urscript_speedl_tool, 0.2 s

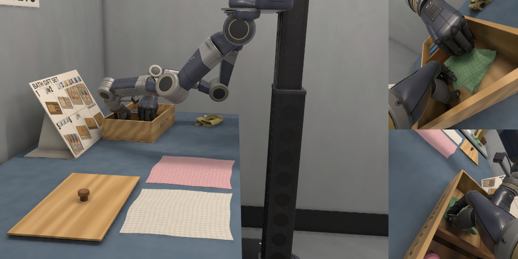R -178 436 1717, 0 100 0, -17 0 -99, 0, tips 15 37 124, 22 51 126, 6 52 126, -13 47 122, -28 49 109. L -291 453 1669, -3 100 8, -24 7 -97, 24, tips 15 -28 125, 21 -66 125, 4 -67 125, -12 -67 122, -27 -69 109. Base. Camera 475, 0 26 97, 100 -2 0

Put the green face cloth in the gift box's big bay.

speedl(in_tool([0.000, 0.000, 0.000, 0.00, 0.00, 0.00]), a=5) # right
rq_move(255) # right
set_thumb([0.000, 0.000, 0.000]) # right
set_index([0.000, 0.000, 0.000]) # right
set_middle([0.000, 0.000, 0.000]) # right
set_ring([0.000, 0.000, 0.000]) # right
set_little([0.000, 0.000, 0.000]) # right
speedl(in_tool([0.000, 0.000, 0.000, 0.00, 0.00, 0.00]), a=5) # left
rq_move(191) # left
set_thumb([0.000, 0.000, 0.000]) # left
set_index([0.000, 0.006, -0.001]) # left
set_middle([0.000, 0.000, 0.000]) # left
set_ring([0.000, 0.000, 0.000]) # left
set_little([0.000, 0.000, 0.000]) # left
set_base([0.000, 0.000, 0.00])
